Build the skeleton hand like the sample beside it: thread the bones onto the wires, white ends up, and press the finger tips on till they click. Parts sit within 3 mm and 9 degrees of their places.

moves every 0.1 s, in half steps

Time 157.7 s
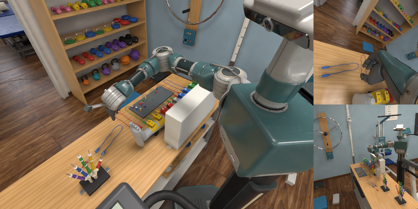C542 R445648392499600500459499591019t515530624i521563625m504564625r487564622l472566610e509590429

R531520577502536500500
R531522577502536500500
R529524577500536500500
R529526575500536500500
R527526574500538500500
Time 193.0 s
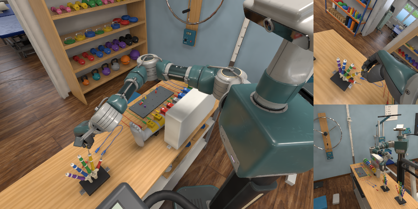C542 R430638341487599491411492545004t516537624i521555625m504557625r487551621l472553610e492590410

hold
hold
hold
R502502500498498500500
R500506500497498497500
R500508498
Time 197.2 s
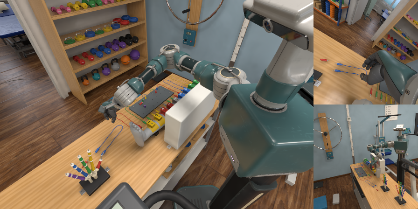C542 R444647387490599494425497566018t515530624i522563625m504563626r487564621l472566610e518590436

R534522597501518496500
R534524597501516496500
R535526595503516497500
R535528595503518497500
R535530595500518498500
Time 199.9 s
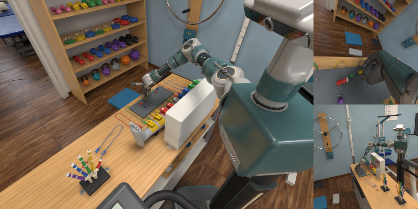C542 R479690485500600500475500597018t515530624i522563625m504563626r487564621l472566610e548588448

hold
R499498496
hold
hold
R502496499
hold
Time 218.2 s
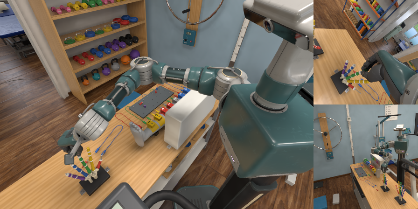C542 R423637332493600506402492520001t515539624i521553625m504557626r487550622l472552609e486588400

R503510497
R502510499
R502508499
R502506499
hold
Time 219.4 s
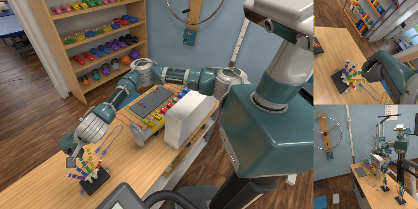C542 R423640332494600506402492520005t515537624i521554625m504559626r487552622l472554609e486590399

Rt500495500i500509500m500505500r500508500l499507500
Ri500509500r500511500l499508500
Ri500506500m500502499l500508500
Rt500498500i500501500l501505500
hold
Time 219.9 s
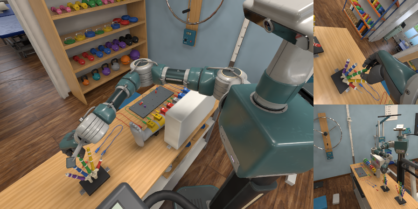C542 R423640332494600506402492520016t515532624i521563625m504563625r487563621l472563609e486590399

hold
hold
R502480499t500499500i500501500l500501500
R505464503500504500500m500501500r500501500l500502500
R511468521498510500500t500499500
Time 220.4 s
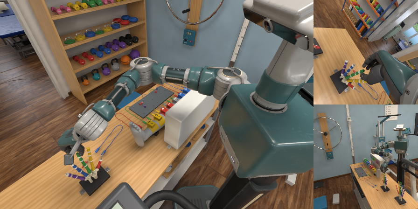C542 R424635333494600506403493522018t515531624i521563625m504563625r487564622l473566609e486588400

R517486539498516500500
R524502561500524502500e520498538
R531514575500532502500e525502543
R533520584498534500500e531506551
R535522587498536500500
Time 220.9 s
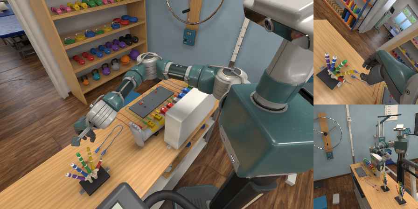C542 R430638352495600505412493546018t515530624i521563625m504564625r487564622l472566609e492588410

R534520589498536500500
R535520587498536500500
R537520587500536500500
R537520587500536500500e539502542
R537522587498536500500
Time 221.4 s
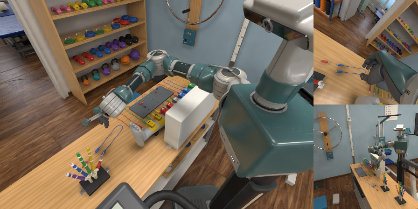C542 R440643376496600505432494573018t515530624i521563625m504564625r487564622l472566609e503591423

R535522587498536500500
R535524587498536500500
R537526585500536500500
R537530583500536500500
R538530581498536500500
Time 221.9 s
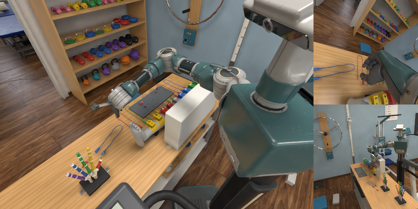C542 R449651399498600504460495591018t515530624i521563625m504564625r487564622l472566609e515593433

R538532581498536500500e544498529
R540534582498536500500e539494524
R540536580500536500500
R540538580500536500500
R541540578498536500500
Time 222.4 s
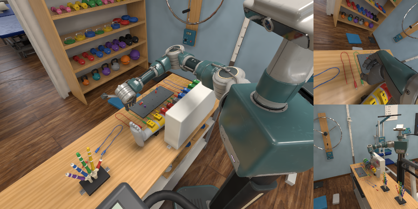C542 R459661421499600503492497600018t515530624i521563625m504564625r487564622l472566609e526593440

R541540578498536500500
R541540578498536500500
R541540578498536500500
R541540578500536500500
R541542576500536500500
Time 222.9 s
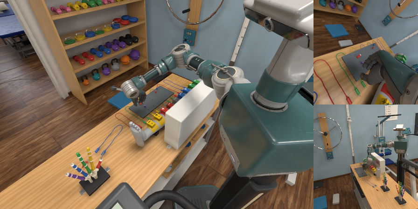C542 R469672443500600501526499597018t515530624i521563625m504564625r487564622l472566609e534593443

R541540576498536500500
R540542573498534501500
R536550564500530502500
R529556550500524500500e491512496
R516554529500514500500e483514492
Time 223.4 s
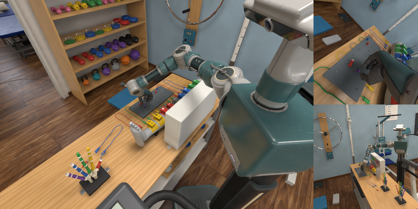C542 R478686460500600500551500586018t515530624i521563625m504564625r487564622l472566609e536595444

R506544510
R504524499
R502506499
hold
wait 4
R500496498
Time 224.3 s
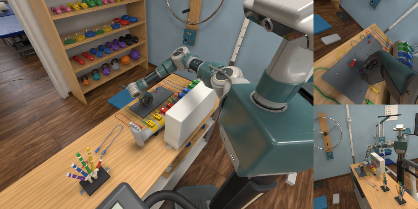C542 R478690461500600500551500586018t515530624i521563625m504564625r487564622l472566609e534597443

hold
hold
hold
R502508499t500502500r500499500l500499500
R502516499t500506499i500497500m500499500r500497500l500497500
R502522499t499500500i500499500m500500501
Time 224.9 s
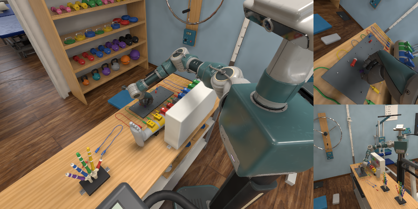C542 R478693461500600500551500586015t515533624i521562625m504564625r487563622l472565609e534598442

R502520499t500503499i500498500m500499500r500495500l500495500
R502514499t500500501i500499500m500498500r500498500l500499500
R502506499t500503501i500496501m500495500r500495500l500496500
R502502499i500496500r500495500l500496500
Rt500505500i500495500m500495500r500495500
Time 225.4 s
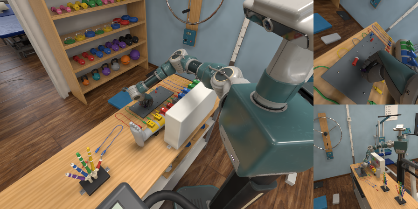C542 R478696461500600500551500586009t515535625i521558626m504559625r487556622l472559609e533600442

Rt500506500i500493500m500495500r501494500l500496500
Rt500506500m500495500l500496500
R500494498t500500499i500500499m500495500l500496500
R500476498t500506498i499495498m501499499r500497500l500495500
R501456496t501511496i499494497m501498498
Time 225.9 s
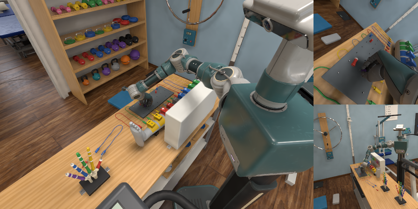C542 R478693461500600500551500586004t515537625i521555626m504556626r488550622l472553609e533599442

R493438486500494498500t501512496
R480432471501488496500t501511497i500494498
R465438450501478496500i500493498
R454448435501470496500t501511497m500496498
R446454425501466494500t502512496i499492497m500495498
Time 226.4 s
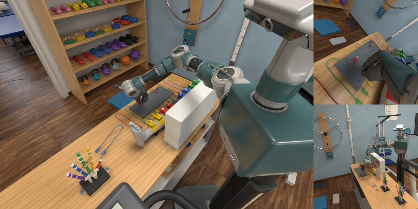C542 R471678452503600501538498593002t515539625i522555626m504557626r488549622l472551609e533595443

R443454422501464494500t501510497i499494498
R443452420499464494500e457496481
R445452421499464494500t501507497i499497499
R445452421501464494500
R445454421501464494500t500507497m501494497
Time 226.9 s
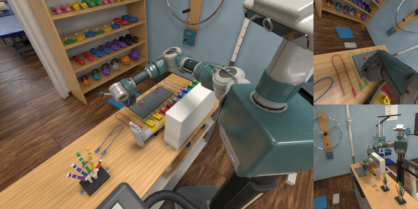C542 R456666431508600503505496600000t517540624i521552625m503557626r488549622l472551609e522595438

R445456421501464494500t499508497i500497499m501493496
R446460417499464494500t498509497
R448464416499464494500
R449466414501464494500t497509497e448490461
R451468412501464494500t497506498i499498499
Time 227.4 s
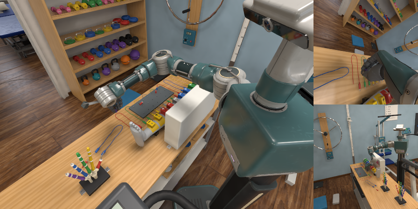C542 R440655407513599508468496595000t517541624i521552625m504557626r488549622l472551609e509594428

R452470410501464494500t496506498
R454476409499464494500i500499500
R457478407499462494500
R457480405501462496500e455488448
R458484403501464496500
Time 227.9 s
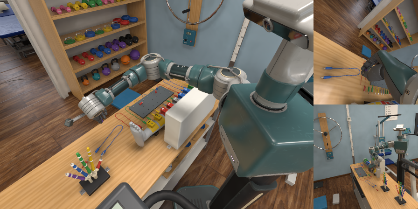C542 R427650383515598514438498579000t516540624i521552625m504557625r488549622l472551609e496592415

R458486401501464494500
R460488402499464494500
R460488402499464494500
R460488402499464496500e464492429
R460488402501464496500e466490426
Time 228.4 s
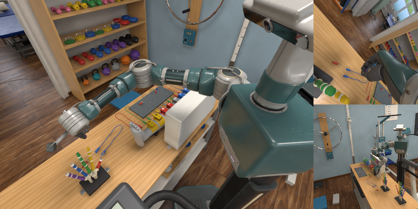C542 R417647360516597518418503557000t516540624i521552625m504557625r488549622l472551609e486590398

R462488402501464496500e471492425
R462488400499464494500t497509497m501492497e476494422
R464490401499464494500t497510496i499498499e479494419
R477492400501464496500t497511496
R493492402501464496500
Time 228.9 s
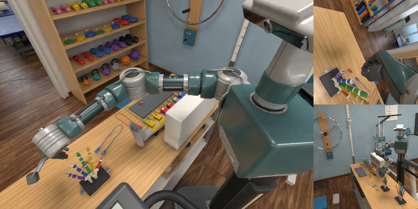C542 R407645334514596524404508527000t516540624i521551625m504558626r488549622l472551609e480588377

R509494412499468496500t497508497i500499500m500492496
R520500427499474496500t497506498i500501500m500493497
R520512451500482498500
R516518475500490500500m501492496
R510514492500496500500
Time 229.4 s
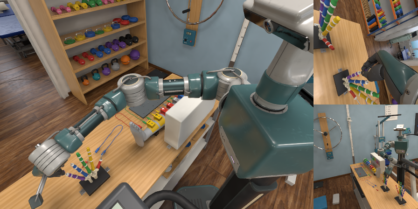C542 R410647317512595527401511506000t516540624i521552625m504558626r488549622l472551609e479590369

R505506497
hold
hold
hold
R504502499
R506506499500498498500
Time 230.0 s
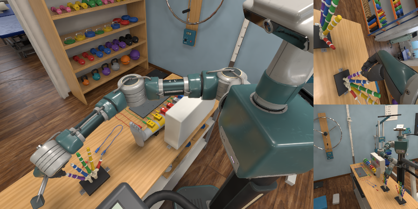C542 R410648317512595527401511505000t516540624i521552625m504558626r488549622l472551609e479590369

R506508501
R504508501
R504510501
R506510501
R506508501
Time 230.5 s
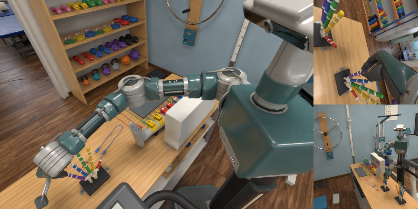C542 R411650318512595528401511504000t516540624i521552625m504558626r488549622l472551609e479592370

hold
hold
hold
R504502499t498504499m500496498
R504504501t500501500m500499500
Rt500499500i500501500m500501500r500501500l500501500
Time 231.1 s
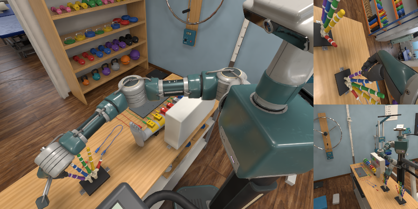C542 R411651318512595528401511505001t516540624i521552625m504559626r488549622l472551609e479592370

Rt500498500i500502500m500501500r500502500l500502500
Rt499497500i500503500m500502500r500503500l500503500
Rt500497500i500504500m500502500r500504500l500504500
Rt499493500i500509500m500506499r500510500l499507500
Ri500510500m500504499r500510500l500509500
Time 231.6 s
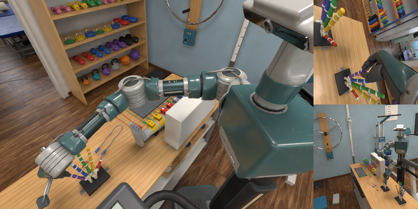C542 R411651318512595528401512505007t516536624i521556625m504561626r488553622l472555609e479592370

Ri500509501m500501500r500509500l500508500
Ri500503501m500498500r500504500l501506500
Ri500499501
hold
Ri500498500
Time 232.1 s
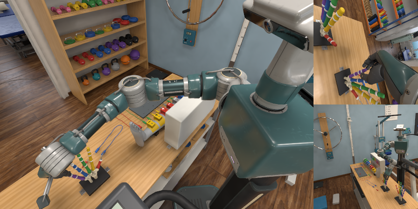C542 R411651318512595528401512505017t515531624i521564626m504563626r488563622l472565609e479592371

hold
R503496497t500499500i500501500m500501500r500501500l500501500
R499482496502502500500e500486492
R494468501r500501500e498478491
R487470520500506502500r500501500
R485482546499510504500
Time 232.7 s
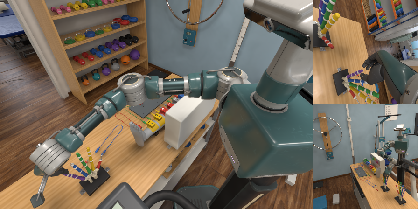C542 R409647320513595528401511507019t515530624i521564626m504564626r488564622l472566609e479589370

R488492575497514503500
R493498595497516503500
R510504603499518504500e518500580
R529506602499518504500e525500591
R540508598499518506500e528502589
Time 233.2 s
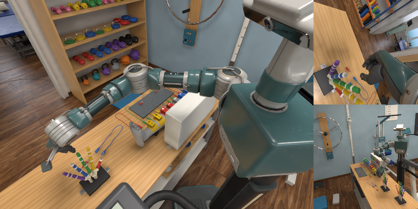C542 R410647344513596524403508521019t515530624i521564626m504564626r488564622l472566609e483589390

R546510598499518504500
R547508596497518503500
R547508596497518503500
R546510598499518504500
R546510598499518504500e552500572
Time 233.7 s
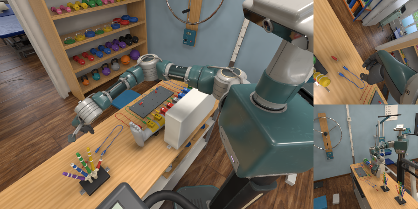C542 R422649370512597520407504537019t515530624i521564626m504564626r488564622l472566609e494591413

R547510596497518503500e555494569
R547510596497518503500
R549512596500518502500
R549512594500518502500
R549514594499518504500
